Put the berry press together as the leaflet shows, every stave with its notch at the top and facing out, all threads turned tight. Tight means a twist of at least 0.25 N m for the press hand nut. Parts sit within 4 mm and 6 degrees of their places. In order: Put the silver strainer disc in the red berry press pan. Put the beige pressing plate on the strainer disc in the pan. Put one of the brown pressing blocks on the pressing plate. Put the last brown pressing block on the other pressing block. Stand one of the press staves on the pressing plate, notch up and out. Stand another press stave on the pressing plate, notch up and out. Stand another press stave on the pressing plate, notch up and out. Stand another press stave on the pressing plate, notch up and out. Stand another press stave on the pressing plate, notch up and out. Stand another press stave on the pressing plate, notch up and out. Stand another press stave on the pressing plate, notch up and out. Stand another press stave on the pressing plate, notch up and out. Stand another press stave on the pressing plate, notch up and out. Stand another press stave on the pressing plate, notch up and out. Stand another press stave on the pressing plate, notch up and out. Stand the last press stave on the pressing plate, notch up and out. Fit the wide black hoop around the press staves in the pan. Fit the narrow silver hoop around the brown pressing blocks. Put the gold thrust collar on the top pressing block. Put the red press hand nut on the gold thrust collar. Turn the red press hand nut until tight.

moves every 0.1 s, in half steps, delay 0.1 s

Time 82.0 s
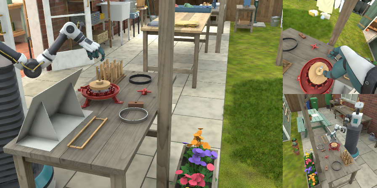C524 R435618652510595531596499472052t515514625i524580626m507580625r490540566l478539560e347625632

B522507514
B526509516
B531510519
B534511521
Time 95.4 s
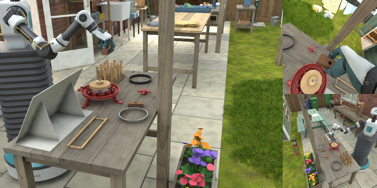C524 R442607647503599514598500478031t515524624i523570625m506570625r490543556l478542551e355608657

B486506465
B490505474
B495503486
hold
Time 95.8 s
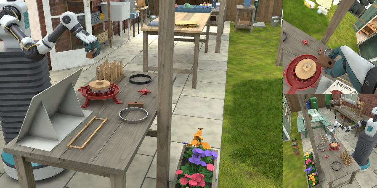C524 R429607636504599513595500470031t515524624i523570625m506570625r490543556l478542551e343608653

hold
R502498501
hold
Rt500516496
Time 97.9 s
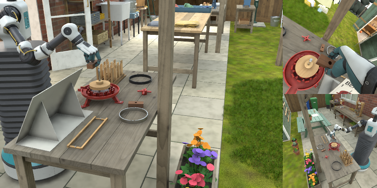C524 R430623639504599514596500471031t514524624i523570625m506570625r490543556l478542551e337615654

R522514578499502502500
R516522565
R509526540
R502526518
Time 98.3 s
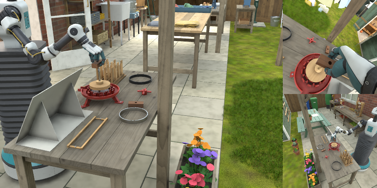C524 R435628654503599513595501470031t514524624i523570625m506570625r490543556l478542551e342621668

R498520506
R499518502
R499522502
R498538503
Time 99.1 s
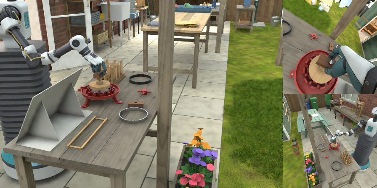C524 R435646654503599513596501470031t514524624i523570625m506570625r490543556l478542551e337627671

R496528502
R498512503
hold
hold
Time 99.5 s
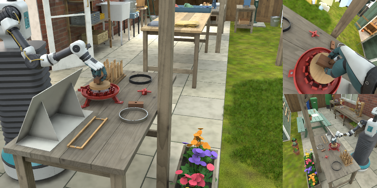C524 R435651654503599513596501470031t514524624i523570625m506570625r490543556l478542551e335628671

hold
Rt501509498i500496499m500496498
Rt501500500i500499500m500499500
Rt500498500i500502500m500502500
Rt500496500i500504500m500504500
Rt500490500i500511500m500510500r500499502l500499501
Ri500509500r500496504l501497503
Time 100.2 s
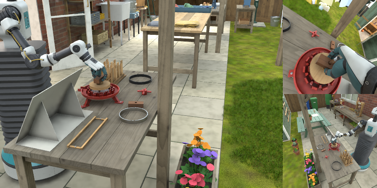C524 R435651654503599513595501470041t515519624i523575625m506575625r490543556l478541551e336628671

Rt500494500i500506500r500499505l500498505
Ri500501500r500499503
Rr500501505l500500503
Rl500501503
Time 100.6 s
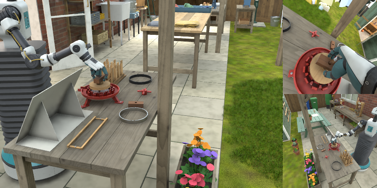C524 R435651654503599513596501470053t515513624i523580625m506581625r490541561l478539555e336628671

hold
Rr500500502l501500502
hold
Rr500499501
R497484501r500499501l500500501
R497464501
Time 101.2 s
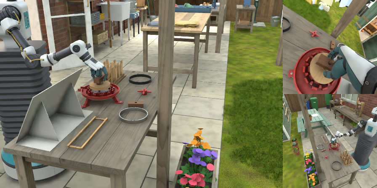C524 R435651654503599513595501470053t514513624i523580625m506581625r490541565l479539559e336628671

R499436502l500500501
R498414503
R496400502
R497392501
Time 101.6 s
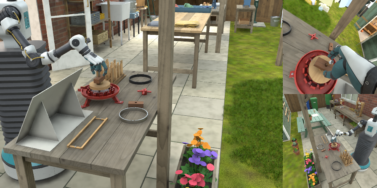C524 R435637654503599513595501470053t514513624i523580625m506581625r490540566l479539560e340623669

R499406502
R499426502
R498456503
R496478502
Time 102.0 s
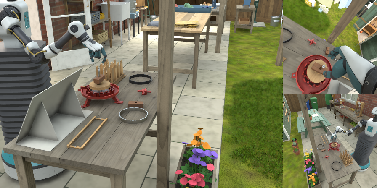C524 R435620654503599513595501470053t514513624i523580625m506581625r490540566l479539560e346617668

hold
hold
R499496502
B502500502
B508499508
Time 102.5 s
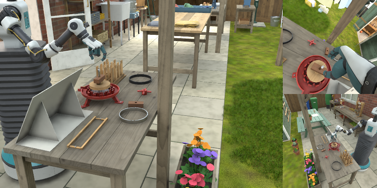C524 R435619654503599513595501470053t514513624i523580625m506581625r490540566l479539560e346617668

B516498517
B525498527
B533498535
B539498541
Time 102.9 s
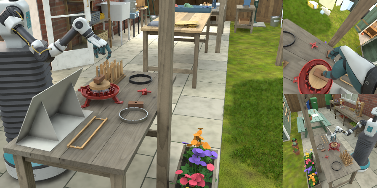C524 R447619663503599513597501476053t514513624i523580625m506581625r490540566l479539560e362617673

R502498504500500500500 B543497546
B545497548
B545497548
B544498547
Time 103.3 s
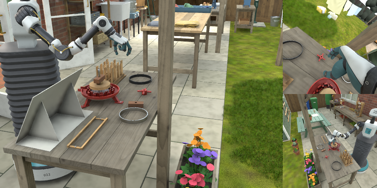C524 R476619686501599514599501489053t514513624i523580625m506581625r490540566l479539560e390617685

B542498545
B538498540
B531498533
B523498526
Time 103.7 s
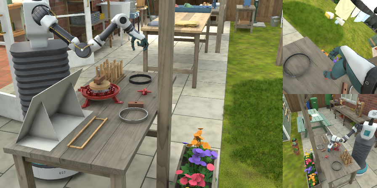C524 R498619709499599514600501501053t514513624i523580625m506581625r490540566l479539560e408617695

R491492499 B515498517
B506499507
hold
hold
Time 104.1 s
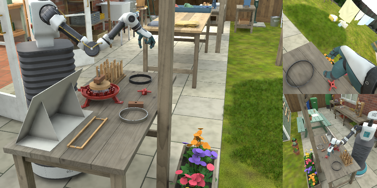C524 R507619720498599513600501506053t514513624i523580625m506581625r490540566l479539560e418617701

hold
hold
hold
hold
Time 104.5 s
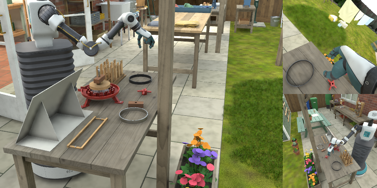C524 R506619720498599514600501506053t514513624i523580625m506581625r490540566l479539560e418617701

hold
hold
R493504485500508500500
R491516467500518500500
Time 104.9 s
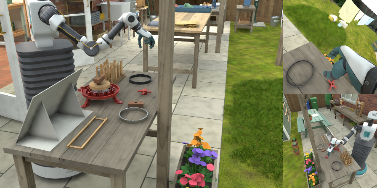C524 R506619720498599514600501506053t514513624i523580625m506581625r490540566l479539560e418618701

R487526448500530500500
R485534437500536500500
R483538430500540500500
R483538430500540500500
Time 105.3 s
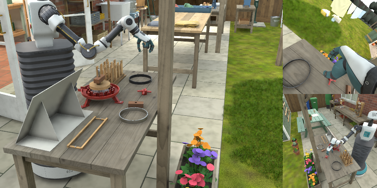C524 R504626708501599514599501484053t514513624i523580625m506581625r490540566l479539560e412621691

R484536428498540499500
R483536430498540499500
R483538430500540500500
R483538430500540500500
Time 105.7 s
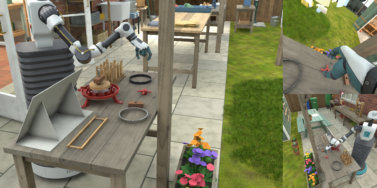C524 R501634693506599513590501456053t514513624i523580625m506581625r490540566l479539560e405623682

R483536430500540500500
R484536428498540499500
R484538428498540499500
R484538428500540500500
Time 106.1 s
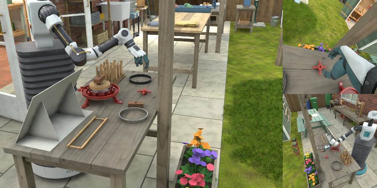C524 R498643678509599511573500432053t514513624i523580625m506581625r490540566l479539560e400623675

R484536431500540500500
R483538430500540500500
R483538430500540500500
R484538428497540501500
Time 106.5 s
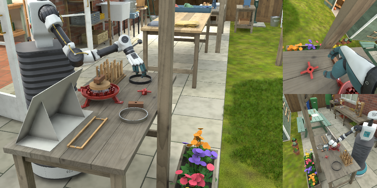C524 R496652662512599508551501414053t514513624i523580625m506581625r490540566l479539560e398622671

R484536431497540501500
R484538431500540500500
R484536431500540500500
R484536431498540499500
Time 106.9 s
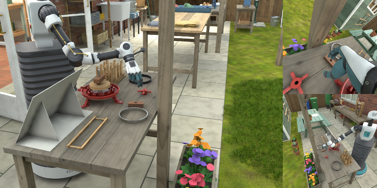C524 R493659649513599504527501404053t514513624i523580625m506581625r490540566l479539560e399622671

R485542434498538499500
R486546439500536500500
R489546459500524500500
R493544478497514501500
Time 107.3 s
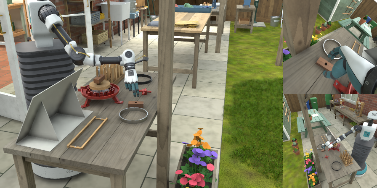C524 R491669634514599501500501400053t514513624i523580625m506581625r490540566l479539560e403620674

R495528494
hold
hold
hold
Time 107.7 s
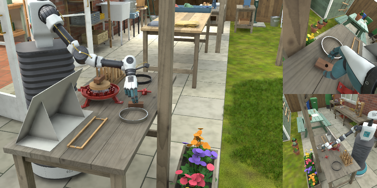C524 R490675631514599499494500400053t514513624i523580625m506581625r490540566l479539560e406620677

hold
R496512502
R493530503
R495536504501500498500
R496530502
